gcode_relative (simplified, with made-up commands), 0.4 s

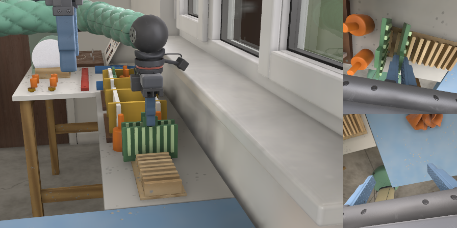R 617 -408 338, 0 0 -100, 0 -100 0, 110. L 778 -63 114, 0 0 -100, 0 -100 0, 7. Base. Camera 650 -1039 445, 17 94 -31, 98 -18 0

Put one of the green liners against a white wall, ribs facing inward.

T2 G91 G1 X0.8 Y0.6 Z65.1 A0.0 B0.0 C0.0 S0.1
